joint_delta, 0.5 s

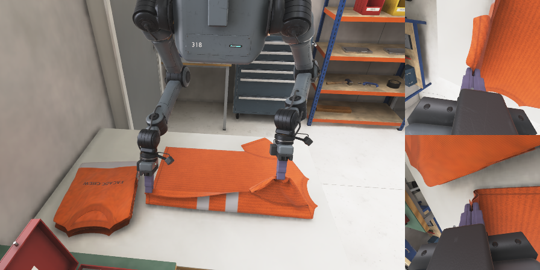R joints -33 -9 5 111 1 -55 77, 310 -239 78, 39 1 -92, -92 -3 -39, 4. L joints -41 22 -3 133 -14 -66 -54, 277 260 187, 39 1 -92, -92 -3 -39, 4. Torso joints 616. Base. Camera 1007 78 869, -80 -12 -58, -14 99 0

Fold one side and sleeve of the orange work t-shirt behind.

R487499503504488520508496 L464553463511591539484496 B500500500
